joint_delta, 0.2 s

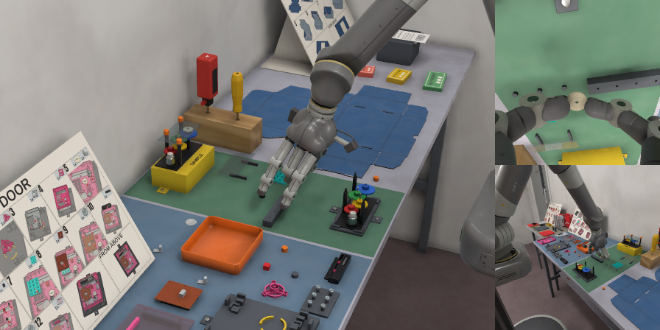R joints 41 32 35 120 -44 26 -69, 573 -79 62, 24 3 -97, 11 99 5, 14, tips 0 -20 158, 30 100 174, 0 18 160, -30 100 174. Torso joints 732. Base. Camera -36 1360 1002, 39 -77 -50, -89 -46 1

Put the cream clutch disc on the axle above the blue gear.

R465443454534547529634486t500502498i500500500m500495497r500500500 B500500500
